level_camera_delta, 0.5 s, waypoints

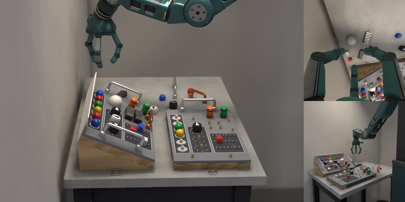R -161 545 1595, 1 100 0, 78 -1 -62, 53, tips 0 -35 153, 30 17 153, -30 17 153. Base. Camera 1546, 0 40 92, 100 -1 0

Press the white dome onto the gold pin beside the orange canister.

R493506506500500501499t500500500i500500500m500500500 B500500500
